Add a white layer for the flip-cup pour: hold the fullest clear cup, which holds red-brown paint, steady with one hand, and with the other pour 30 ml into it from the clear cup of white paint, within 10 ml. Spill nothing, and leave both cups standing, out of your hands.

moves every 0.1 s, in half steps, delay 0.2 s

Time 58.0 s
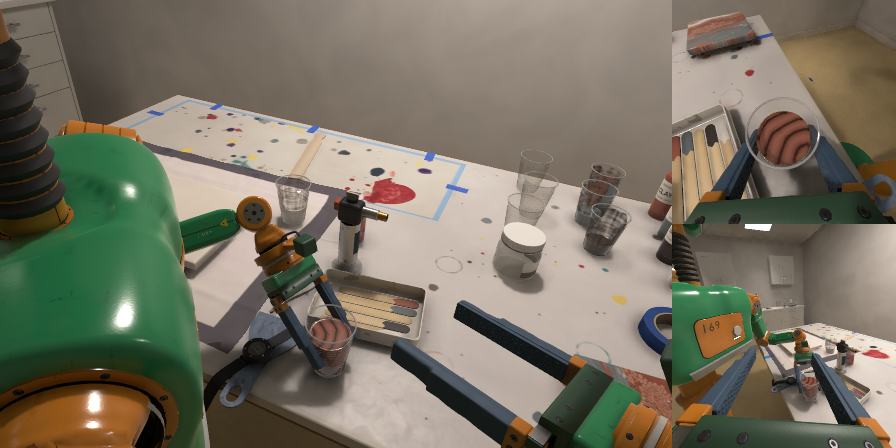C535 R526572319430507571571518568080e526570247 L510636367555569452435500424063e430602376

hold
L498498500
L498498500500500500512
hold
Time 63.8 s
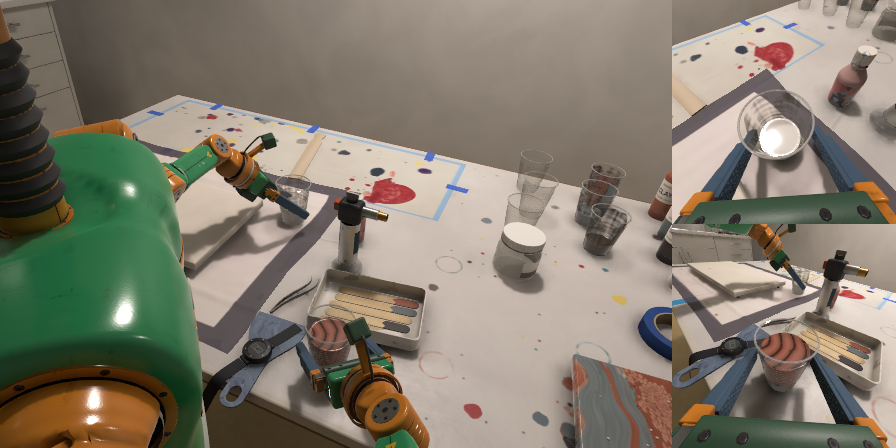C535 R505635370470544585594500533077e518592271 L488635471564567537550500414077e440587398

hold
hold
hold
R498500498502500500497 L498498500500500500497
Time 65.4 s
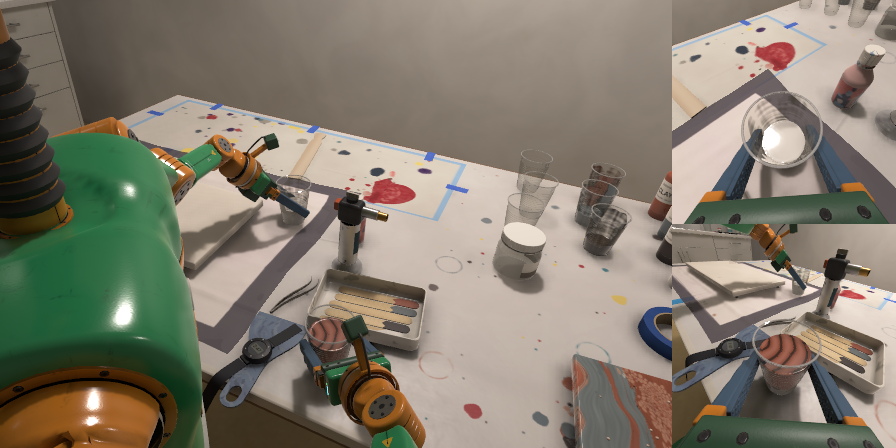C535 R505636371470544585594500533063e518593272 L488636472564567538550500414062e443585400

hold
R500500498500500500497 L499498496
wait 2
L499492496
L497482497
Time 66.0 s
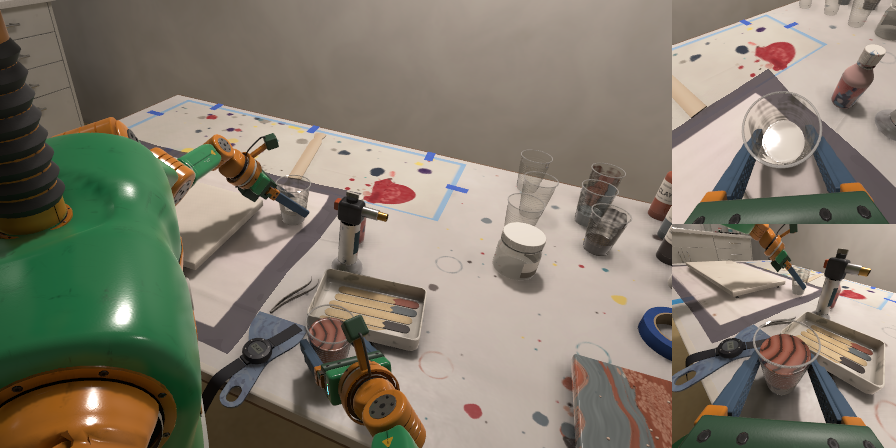C535 R505636371470544585594500533062e518593272 L488636472564567537550500414061e443585400

L497470497
L498460490498502500500
L499456476498506502500
L497456458498512502500
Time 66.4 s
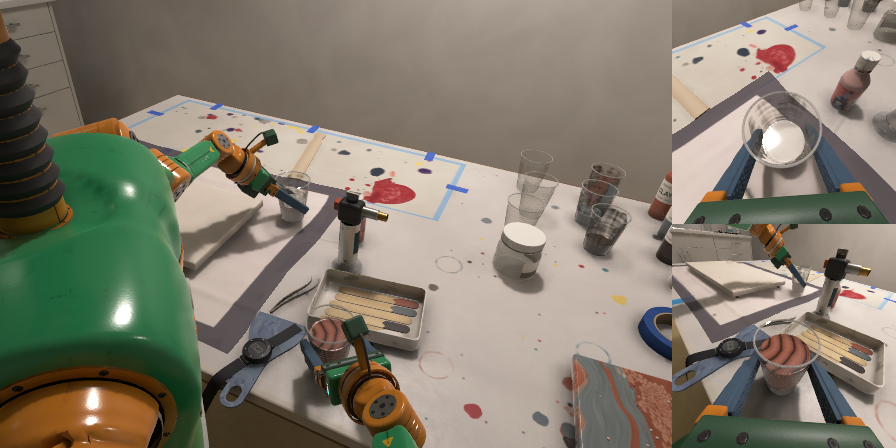C535 R505636371470544585594500533062e518593272 L488633472564567537550500414061e441585399

L498466437497520503500e467512481
L500476418495526505500e471516478
L501484403493530506500
L499488396493532506500
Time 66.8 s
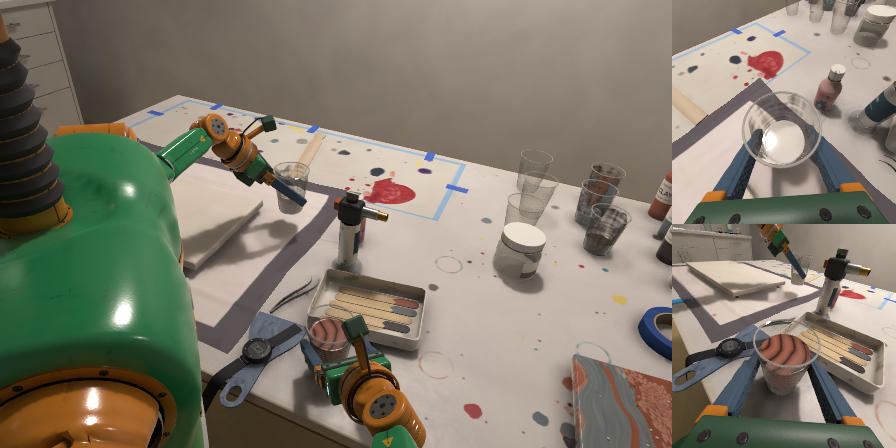C535 R505636371470544585594500533062e517593272 L488624461566570528540499408061e431588395

L501490393491534506500
L500492391492536508500
L502492391491536506500
L500490391491536506500
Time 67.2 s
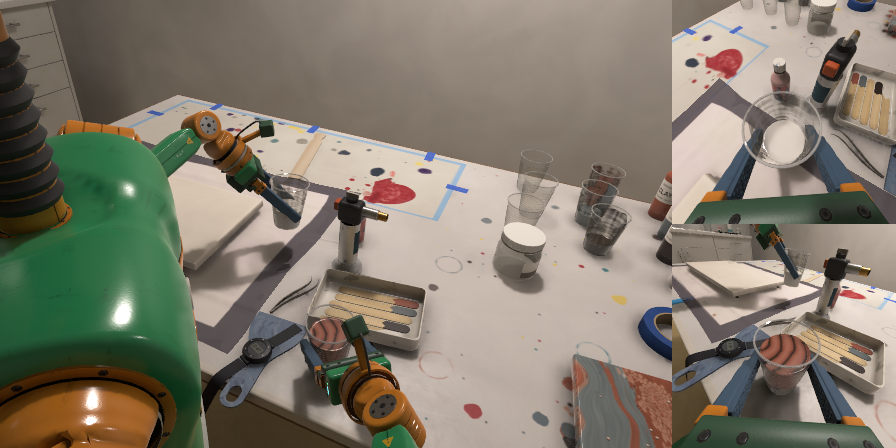C535 R505636371470544585594500533062e517593272 L489622442566574512521497402061e426590390

L500490391491536506500e491506486
L500490391491536506500e495506489
L500490391491536506500
L500490391491536506500
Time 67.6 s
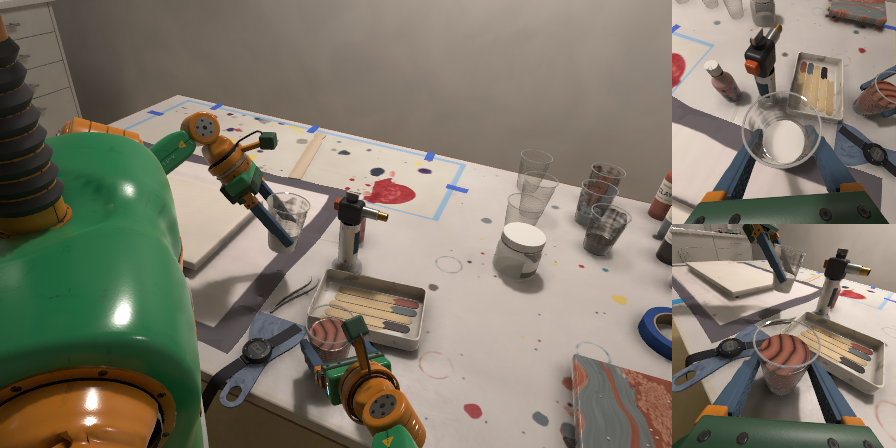C535 R505636371470544585594500533062e517593273 L489621420562578492496493400061e421591386

L500490391491538506500
L499490394491538506500
L499490394492536508500
L499488394492534508500
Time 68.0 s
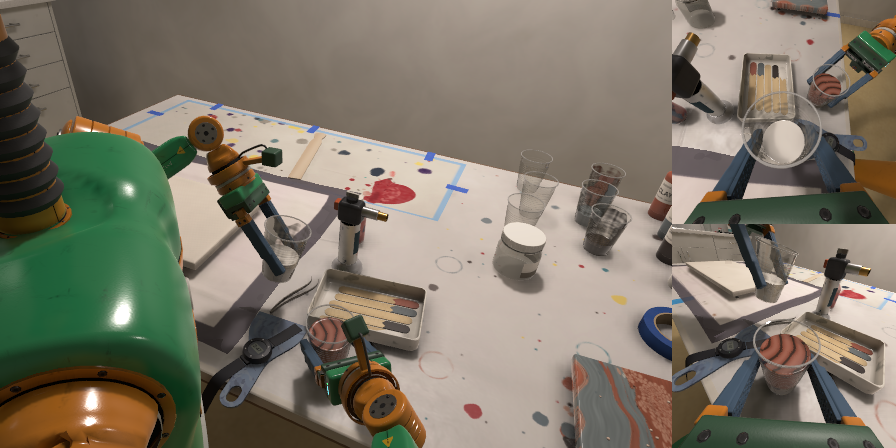C535 R505636371470544585594500533062e517593273 L489620397553581474472487405061e420592384

L501488403490532508500
L502490418490530510500e521476540
L502490436491522516500e530464553
L502490454493516522500
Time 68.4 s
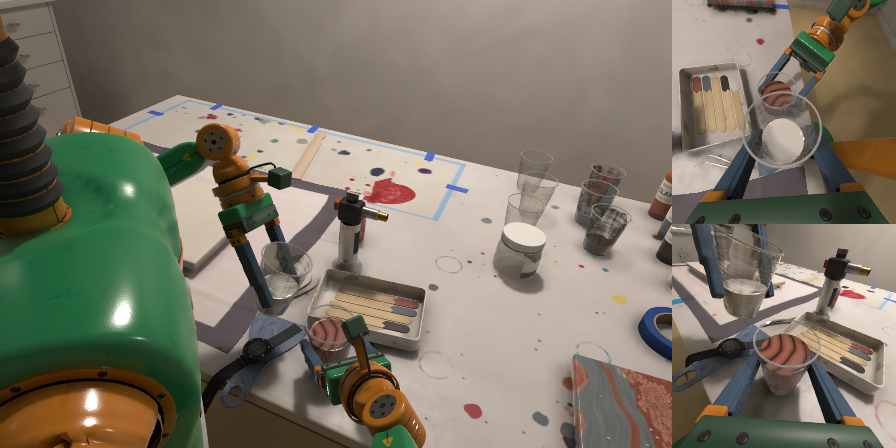C535 R505636371470544585594500533062e517593273 L489618373536583457449479417061e423589390

L505492474494510528500
L506494489495504532500
L507492496497500533500
L506490499497500531500e567486518
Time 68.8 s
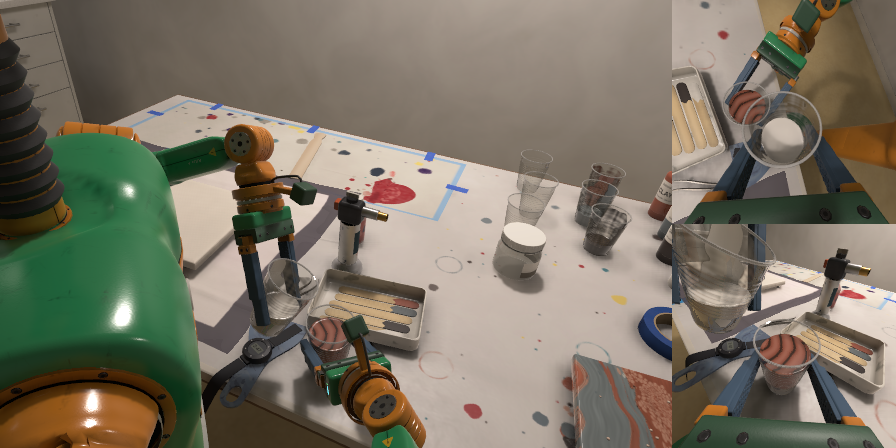C535 R505636371470544585594500533062e518593273 L489617365518585451445467423061e431583398

L504492499498502529500e557490510
L504494499499502523500e546492506
L504496499501500514500
L502496498502498508500e517494502
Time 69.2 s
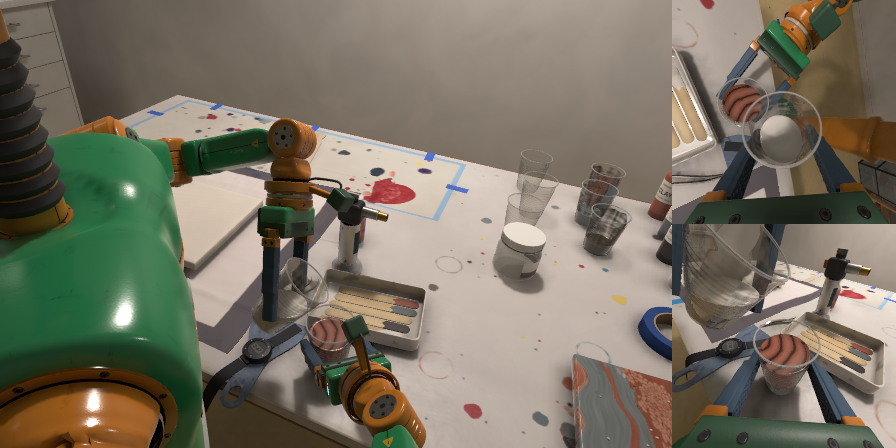C535 R505636371470544585594500533062e517592273 L490615365495586448456452424061e447580403

L500498498501500504500e509494502
hold
hold
hold
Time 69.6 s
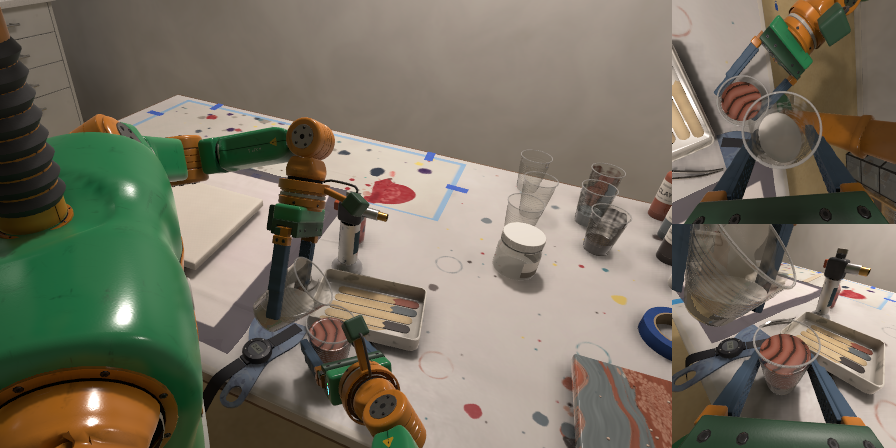C535 R505636371470544585594500533062e517592273 L491615366490585449460449424061e449579403

hold
hold
hold
hold
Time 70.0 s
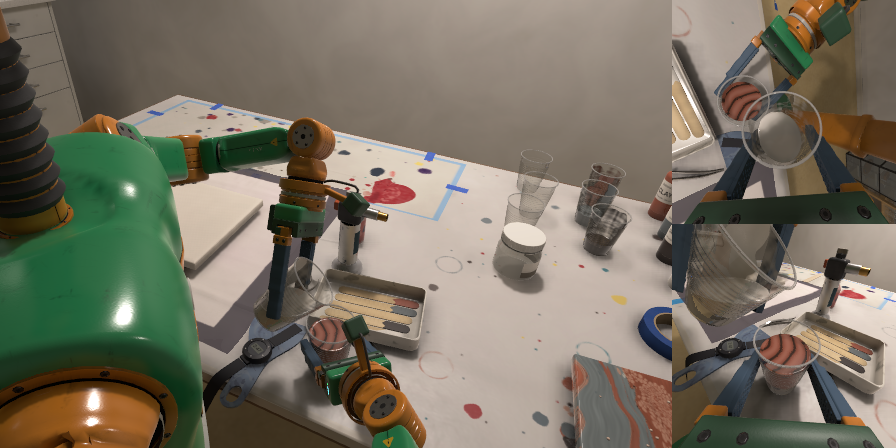C535 R505636371470544585594500533062e518592272 L491615366490585449459449424061e449579403

hold
hold
hold
L499500496499500504500
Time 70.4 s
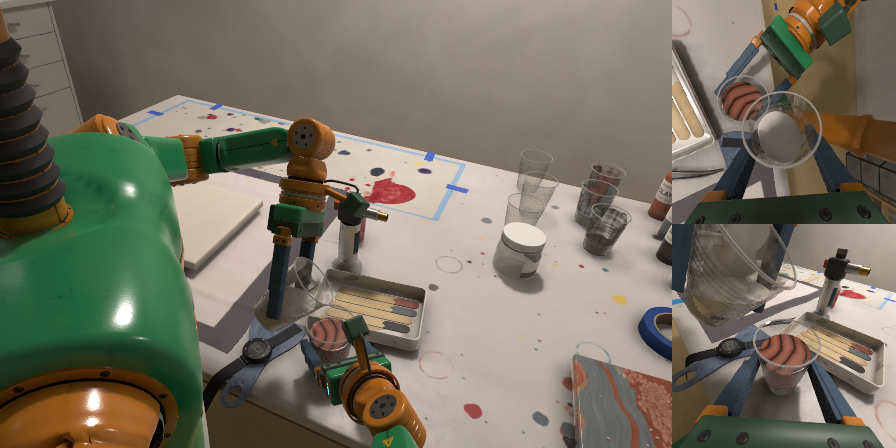C535 R505636371470544585594500533062e518592273 L491615366490585449459449424061e449579403

L501500496500500510500e518498500
L503502495500500516500
L503504495499500523500e540496495
L501504496500500527500
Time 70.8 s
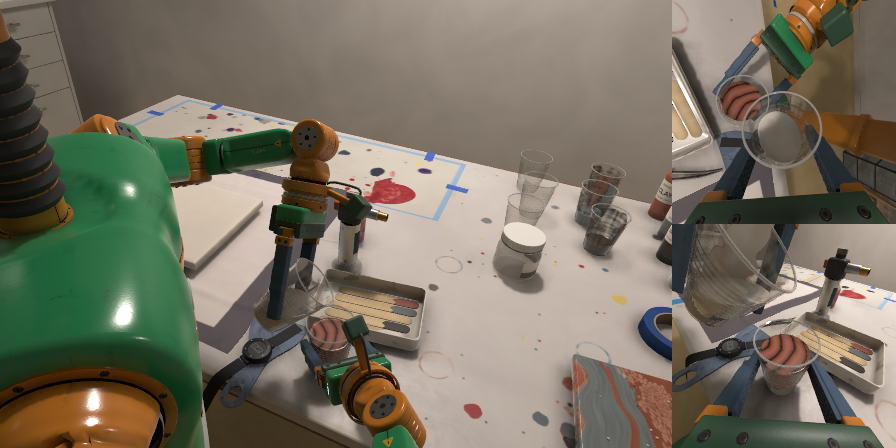C535 R505636371470544585594500533062e518593273 L491615365486584448462447424061e453579403

L497502497501500531500e545492492
L495502497499500531500
L494502499499500531500e541490491
L493500497500500529500
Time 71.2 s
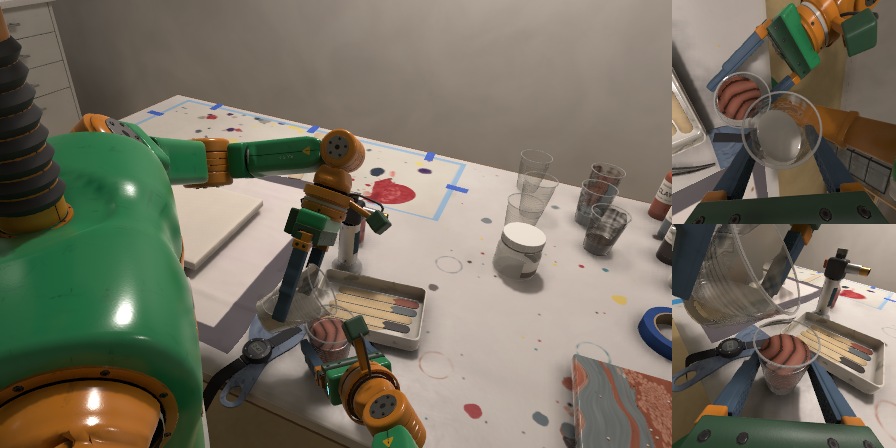C535 R505636371470544585594500533062e517592273 L492616365471580447473440425061e460578401

L494498499501500524500
L496496499500500516500
L498498498500500510500
hold
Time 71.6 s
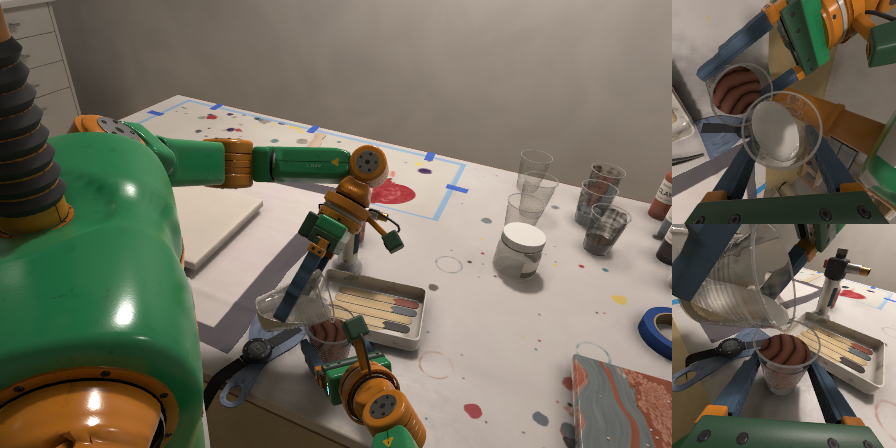C535 R505636371470544585594500533062e518592273 L491616365453570446487434426061e469576399

hold
hold
hold
hold
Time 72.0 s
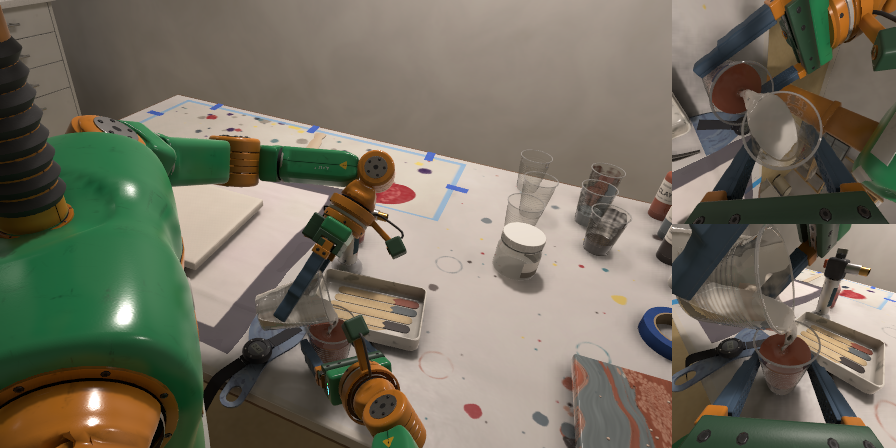C535 R505636371470544585594500533062e517592273 L491616365451568446489433426061e469576399

hold
hold
L498498498500500502500
hold
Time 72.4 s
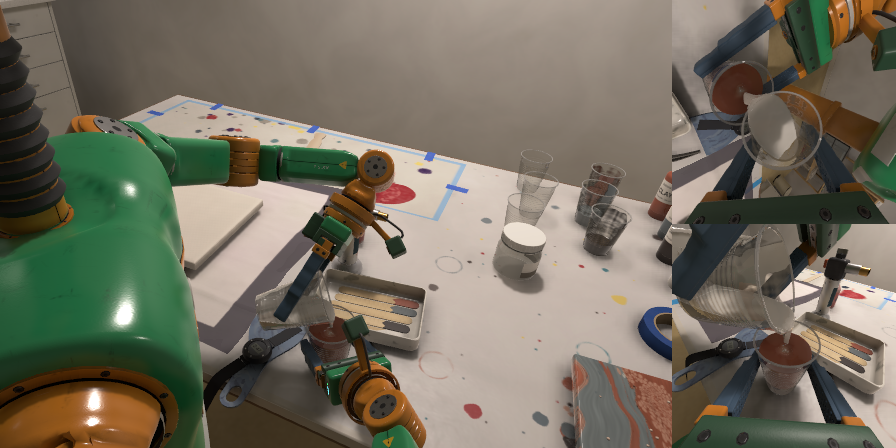C535 R505636371470544585594500533062e517592273 L491616365451568446489434426061e469576399

hold
L499500496
hold
hold
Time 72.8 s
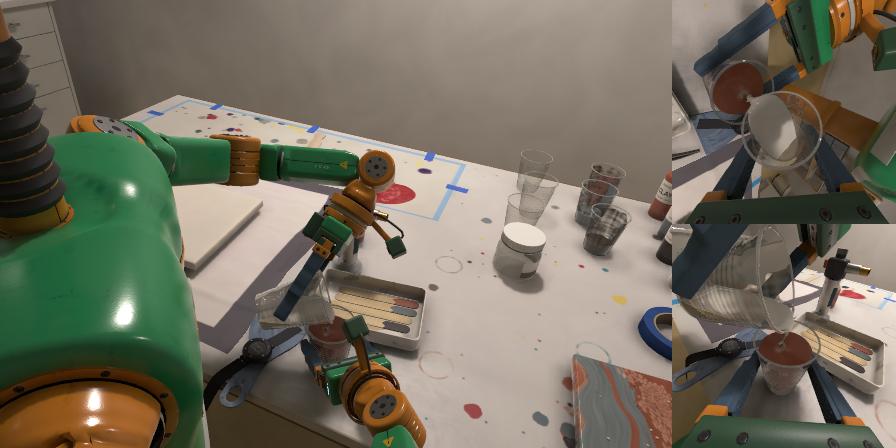C535 R505636371470544585594500533062e517592273 L490616365451568446490433426061e470575399

hold
hold
hold
L500500498500500492500e493492508
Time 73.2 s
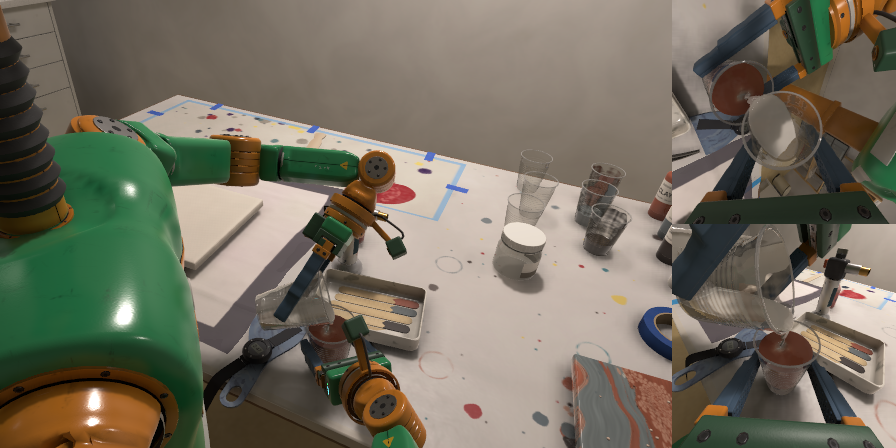C535 R505636371470544585594500533062e517592273 L491616365451568446490433426061e470575399

L502502498500500484500e485484516
L502502500501502477500
L504500499503502475500e472476521
L503498497501500475500
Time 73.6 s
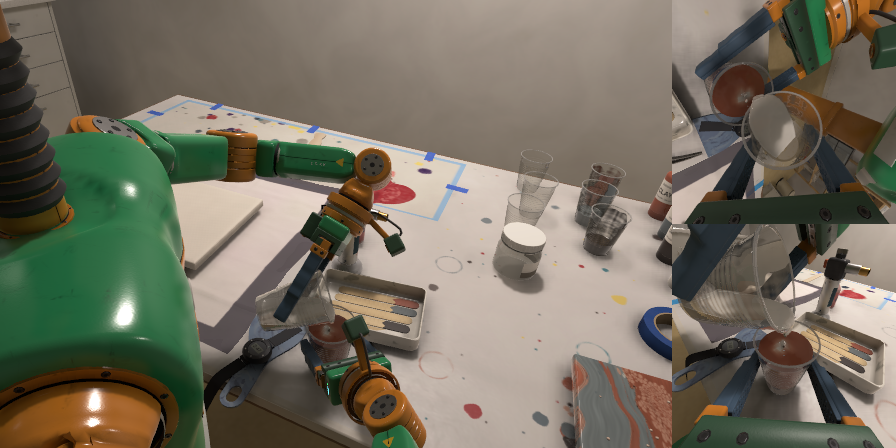C535 R505636371470544585594500533062e518592273 L491617365456572446485435426061e466573401

L503498497500500480500
L502498498501500485500
L500498498
hold
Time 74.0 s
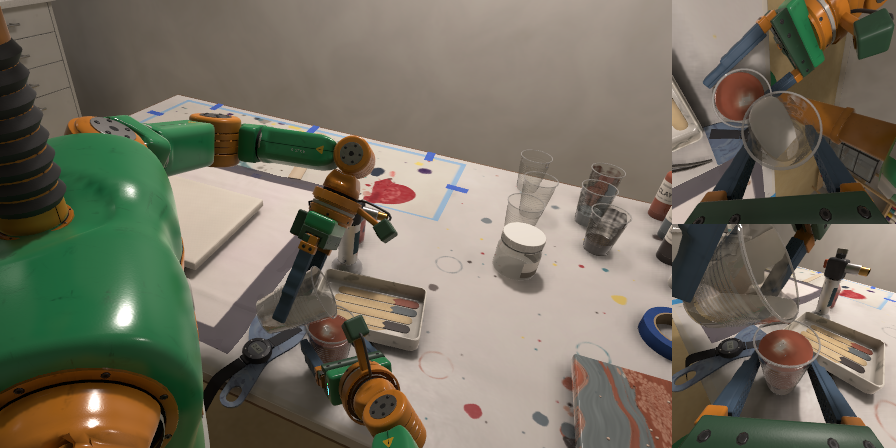C535 R505636371470544585594500533062e518593272 L492617365468579447474439425061e461570405

hold
hold
hold
hold
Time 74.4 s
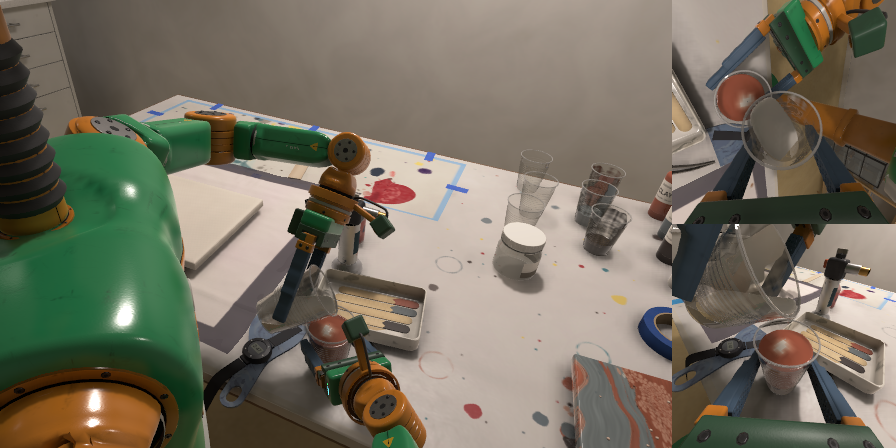C535 R505636371470544585594500533062e518593272 L492616365470580448473440425061e461570405

hold
hold
hold
L498500498499500504500
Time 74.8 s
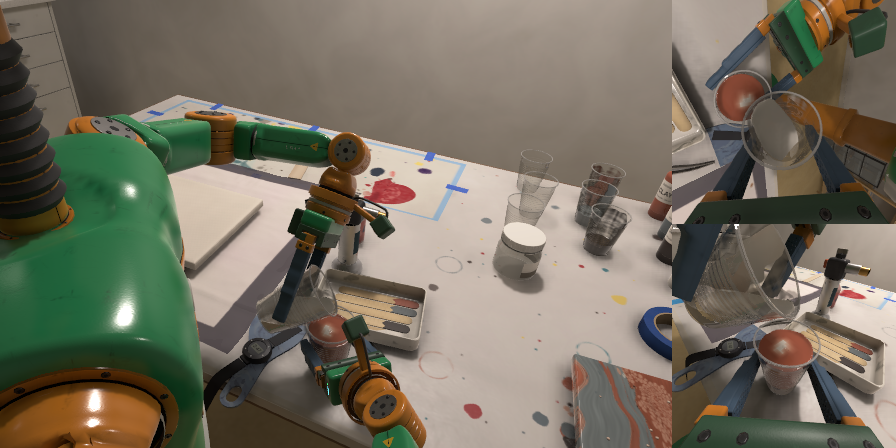C535 R505636371470544585594500533062e518593272 L492616365470580447473440425061e461570405

L496500499498500511500
L495500497500500520500
L493500497500500527500
L493498497500502529500e541498483
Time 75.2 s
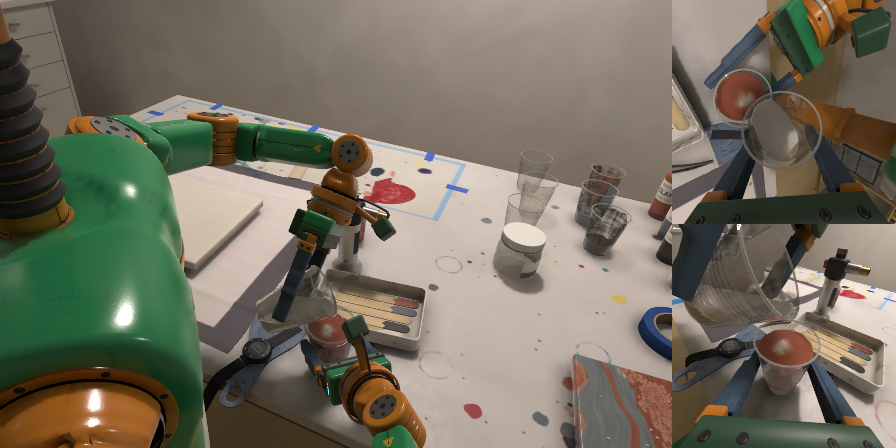C535 R505636371470544585594500533062e518593272 L491617365465577447476438425061e464571403

L491496498500502529500
L494496499501500522500e532492487
L496498499501500514500
L498498498501500506500
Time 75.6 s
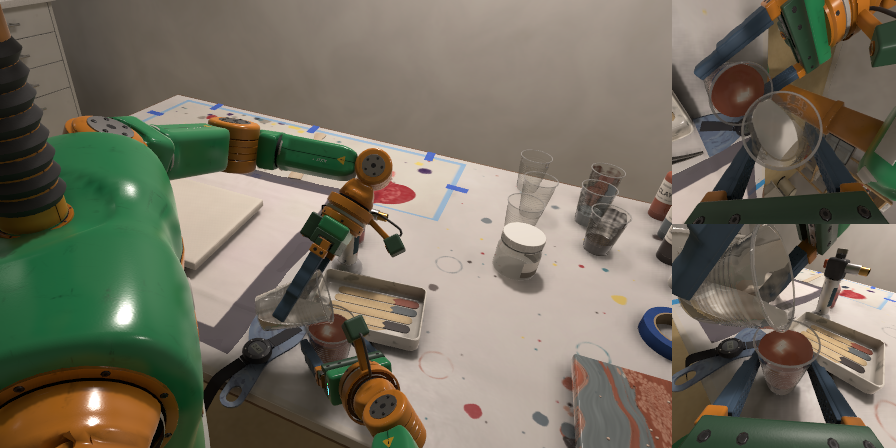C535 R505636371470544585594500533062e517592273 L490616365451569446488434426061e470571401

hold
hold
hold
hold
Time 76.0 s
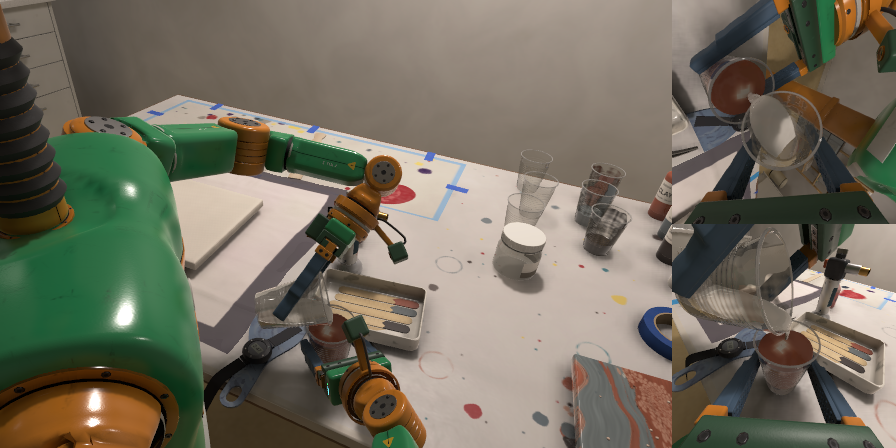C535 R505636371470544585594500533062e518592273 L490616365447565446492433426061e472570400

hold
hold
hold
hold
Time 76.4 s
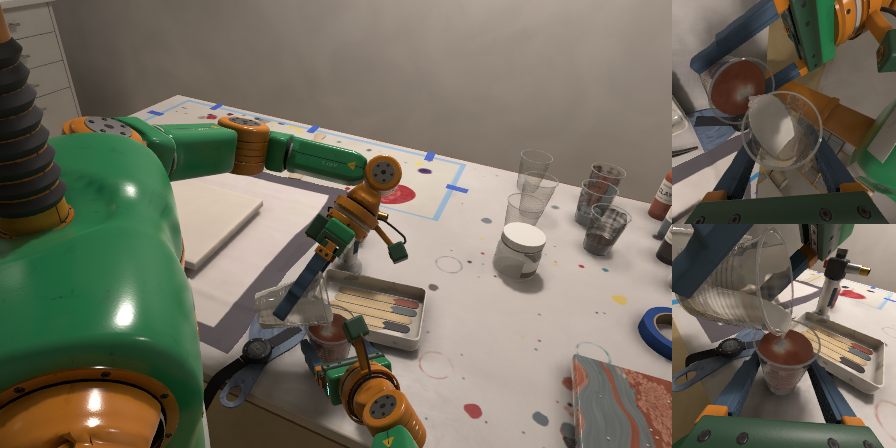C535 R505636371470544585594500533062e518592272 L490616365447565446492433426061e472570400

hold
L502502498500500492500e493486508
L502504498500500482500e483480516
L502502500500500473500
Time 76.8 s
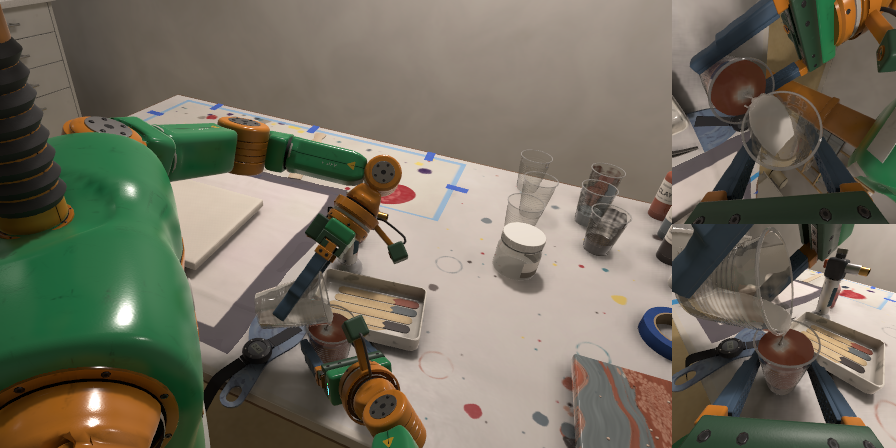C535 R505636371470544585594500533062e518592272 L490616365447566446492433426061e472569400

L504500499502500471500
L505500497502500473500
L503500497501500477500
L502498498499500488500
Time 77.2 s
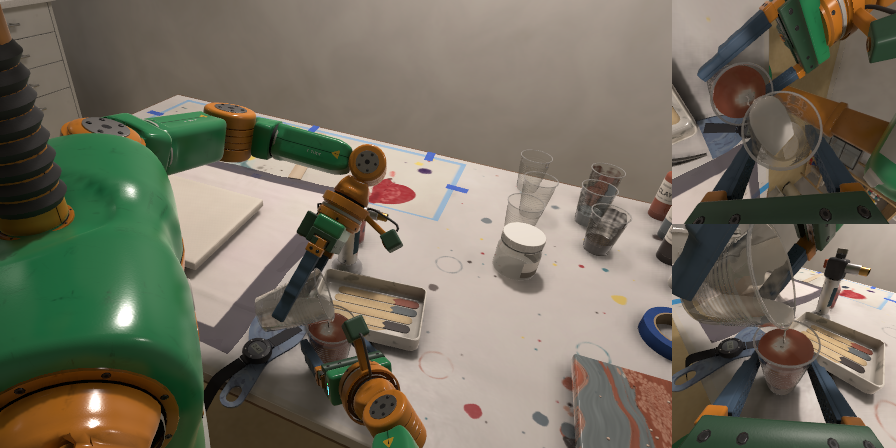C535 R505636371470544585594500533062e518593272 L491617365459574447481436426061e466566404

L500498498499500496500
hold
hold
hold
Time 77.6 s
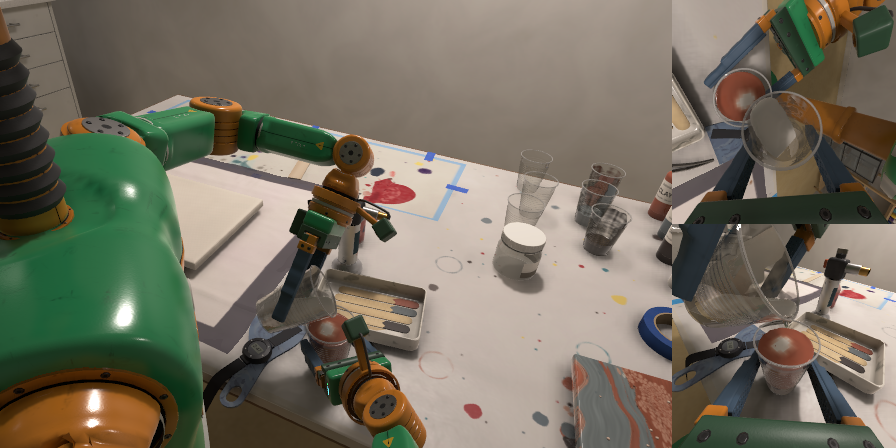C535 R505636371470544585594500533062e518593272 L492617365467578447474439425061e462565405

hold
hold
hold
hold
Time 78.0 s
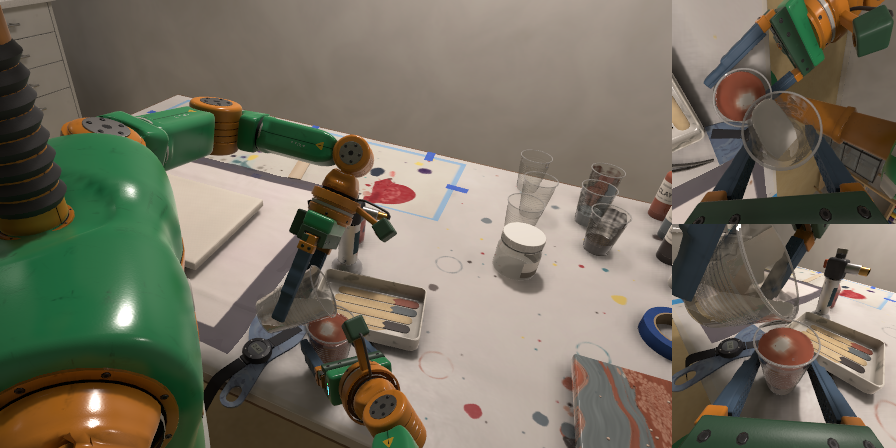C535 R505636371470544585594500533062e518593272 L492617365467578447474439425061e462565405

hold
hold
hold
hold
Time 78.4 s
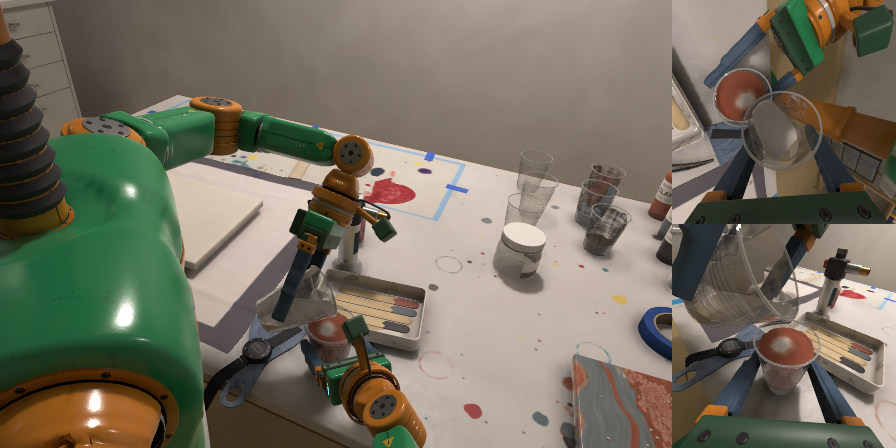C535 R505636371470544585594500533062e518593272 L492617365467578447474439425061e462565405

L500498498501500496500
L500498498500500490500
L500498498500500484500
L500498498503500477500
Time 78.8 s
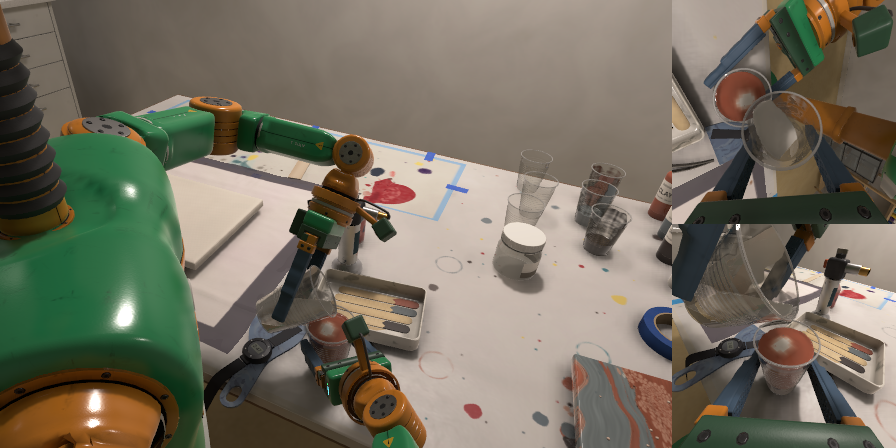C535 R505636371470544585594500533062e518593273 L492616365468579448473440425061e461565406

L500498498503500469500
L498498498500500465500
L495500497500500463500
L495502497502502463500
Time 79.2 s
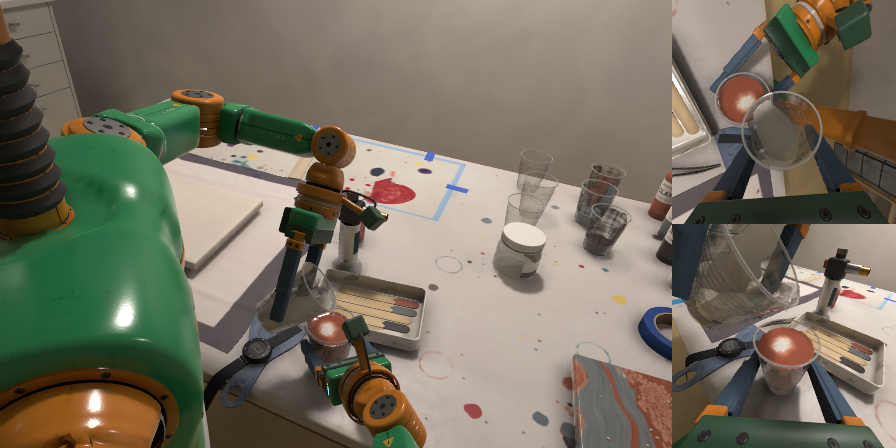C535 R505636371470544585594500533062e518593272 L492616365482584449464446424061e454563407

L493504495502502463500
L493504497500500465500
L494504501500498465500
L493504508501496467500
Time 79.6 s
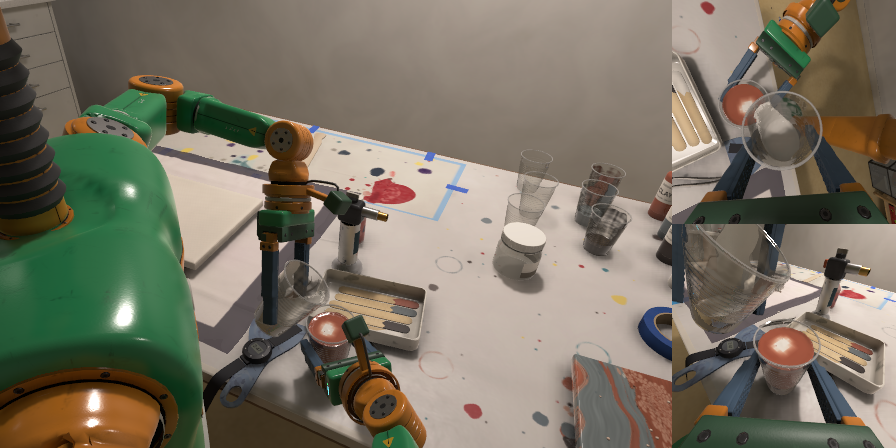C535 R505636371470544585594500533062e518593272 L491617365509587451449462423061e436558408

L493506526502492473500
L496506548503484479500
L500506572507476484500
L499508588508470490500
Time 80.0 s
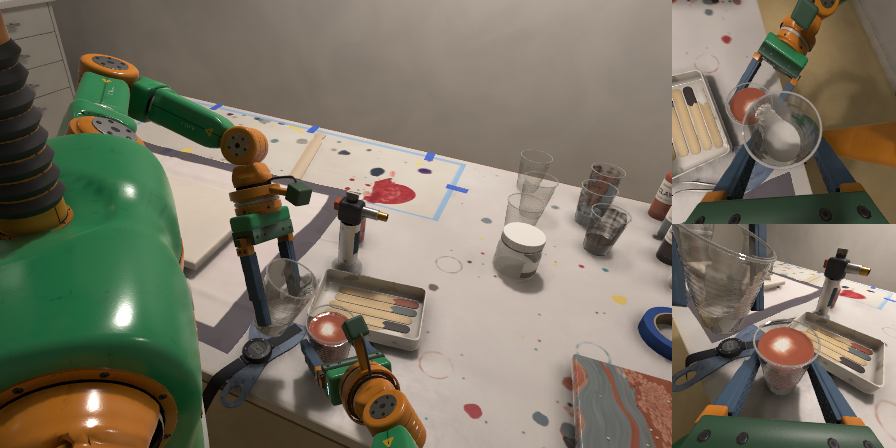C535 R505636371470544585594500533062e518593272 L490618370530584454446476420061e423551404

L499510597507468492500
L500508600507466494500
L500508602507466494500e486502493
L500508602508466492500e491510496
